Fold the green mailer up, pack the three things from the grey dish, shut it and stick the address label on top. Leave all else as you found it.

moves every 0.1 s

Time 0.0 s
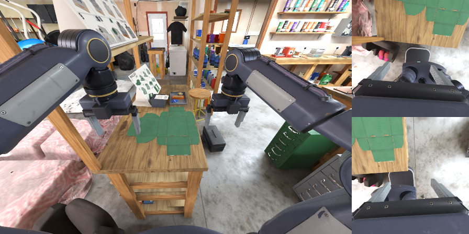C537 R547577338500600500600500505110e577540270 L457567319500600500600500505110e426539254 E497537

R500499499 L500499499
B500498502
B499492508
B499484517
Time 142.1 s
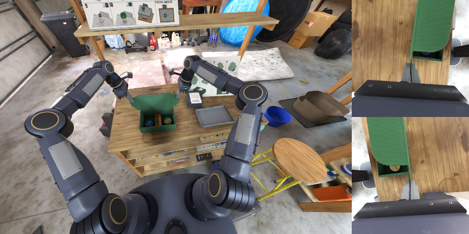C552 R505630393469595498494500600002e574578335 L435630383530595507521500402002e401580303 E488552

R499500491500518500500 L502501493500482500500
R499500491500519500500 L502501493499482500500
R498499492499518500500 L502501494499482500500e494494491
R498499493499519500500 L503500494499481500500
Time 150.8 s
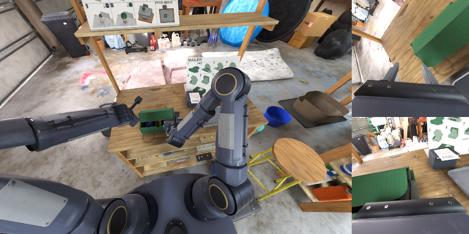C552 R497645368490541591599507508002e544555324 L443625353484578560569553450062e421537260 E488552

L519487505488514498500
L521491505488515499500
L522497504488515499500
L523502504488515498500
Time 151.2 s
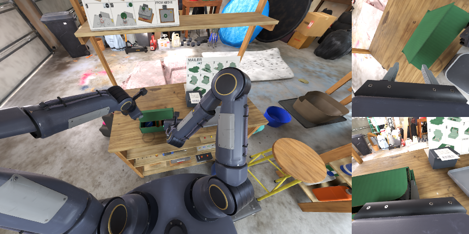C552 R497645368490541591599507508002e544555324 L452622356497588548557540429062e419539265 E488552

L523504504488514498500
L523505503488514498500
L524505503489514498500
L523505504489514498500
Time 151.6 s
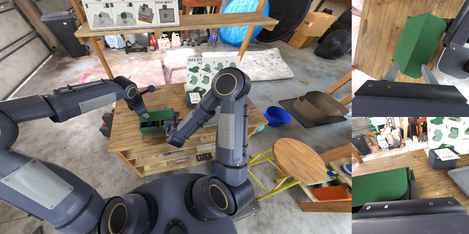C552 R497645367490541591599507508002e544555324 L462624358509595531541524412062e418543276 E488552

L524505504488515498500
L524505504488515499500
L524505504488514499500
L523505503489513498500
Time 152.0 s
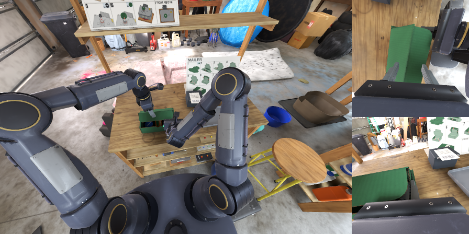C552 R497645367490541591599507508002e544555324 L472626360515598510521507403062e420551290 E488552

L514507502493509499500
R500499499501500500518 L506510500
L501511499
L499511499
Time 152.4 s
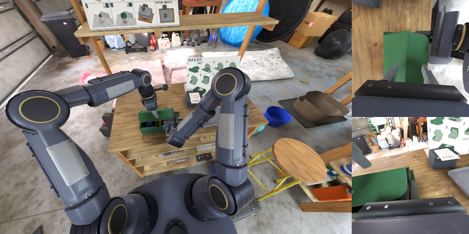C552 R497645367490541591599507508002e544555324 L476630360517599503513500401062e422555296 E488552

L499506499
R501498498500500500538 L500502499
R508492484499497497500
R517486471498495493500
